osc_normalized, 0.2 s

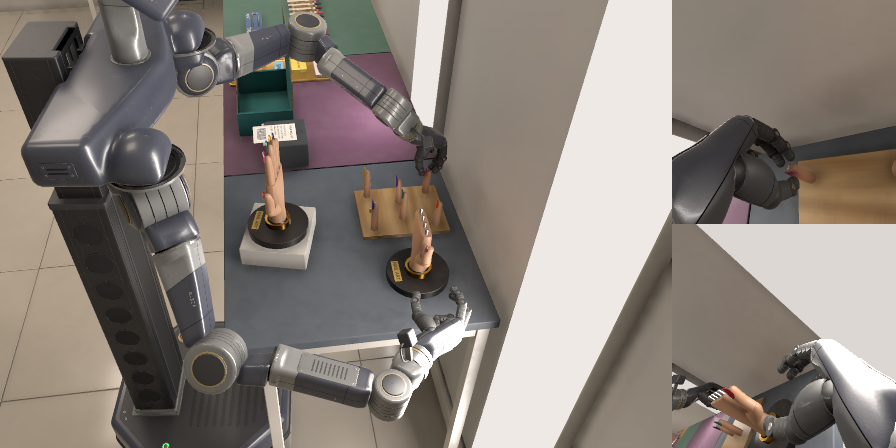R 578 -233 119, -3 100 -6, 100 3 0, 55, tips 15 12 124, 24 82 126, 6 82 125, -10 41 66, -21 39 60. L 624 201 85, -1 2 -100, -87 -49 -1, 18, tips 15 -30 125, 24 -63 126, 6 -63 125, -10 -40 66, -21 -39 60. Base. Camera 370 -1003 1046, 2 73 -69, 100 -2 0

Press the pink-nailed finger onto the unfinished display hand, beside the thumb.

[0.000, 0.000, 0.000, 0.000, 0.000, 0.000, -0.15, 0.000, 0.000, 0.000, 0.000, 0.000, 0.000, 0.000, 0.000, 0.000, 0.000, 0.000, 0.000, 0.000, 0.000, 0.000, -0.003, 0.000, -0.123, 0.000, 0.000, 0.000, 0.79, 0.001, -0.019, 0.000, 0.000, 0.025, 0.001, 0.000, 0.020, 0.000, 0.000, 0.000, 0.000, 0.000, 0.000, 0.000, 0.000, 0.000, 0.000]
